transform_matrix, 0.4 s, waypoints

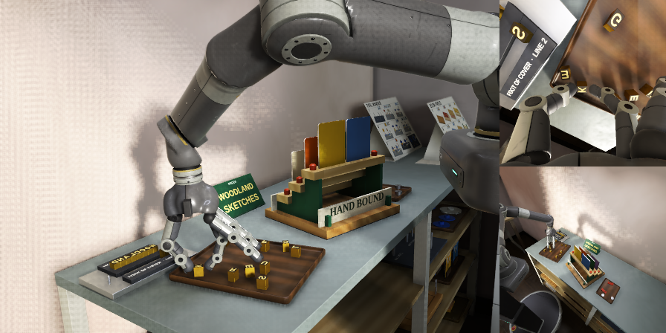R 635 -8 919, -4 -1 -100, -96 -29 4, 22, tips 0 -24 176, 30 124 157, 0 22 178, -30 125 157. Base. Camera 293 763 1297, 27 -94 -21, -96 -26 -5
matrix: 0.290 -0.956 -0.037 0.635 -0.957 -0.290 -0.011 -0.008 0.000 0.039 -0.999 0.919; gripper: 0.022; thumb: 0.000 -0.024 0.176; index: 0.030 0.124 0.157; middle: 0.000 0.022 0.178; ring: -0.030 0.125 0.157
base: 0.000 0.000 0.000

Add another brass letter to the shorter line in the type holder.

matrix: 0.290 -0.956 -0.035 0.635 -0.957 -0.290 -0.010 -0.007 -0.001 0.036 -0.999 0.916; gripper: 0.002; thumb: 0.000 -0.019 0.175; index: 0.030 0.123 0.158; middle: 0.000 0.014 0.176; ring: -0.030 0.124 0.158
